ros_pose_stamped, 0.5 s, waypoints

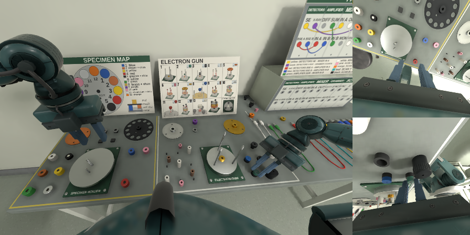R 283 -312 30, -24 61 -76, -92 -38 -1, 17. L 346 202 191, 0 0 -100, 15 -99 1, 40. Base. Camera 112 -7 466, 73 -6 -68, -9 -100 0
right_pose: {position: {x: 0.2828, y: -0.3122, z: 0.0300}, orientation: {x: -0.780, y: 0.520, z: 0.288, w: 0.197}}
right_gripper: {position: 0.0166}
left_pose: {position: {x: 0.3457, y: 0.2020, z: 0.1910}, orientation: {x: 0.997, y: 0.075, z: 0.001, w: 0.002}}
left_gripper: {position: 0.0397}
base: {forward: 0.0000, left: 0.0000, turn_left: 0.000}

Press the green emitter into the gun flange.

right_pose: {position: {x: 0.2724, y: -0.3104, z: 0.0635}, orientation: {x: -0.783, y: 0.515, z: 0.290, w: 0.195}}
right_gripper: {position: 0.0003}
left_pose: {position: {x: 0.3456, y: 0.2020, z: 0.1911}, orientation: {x: 0.997, y: 0.075, z: 0.001, w: 0.002}}
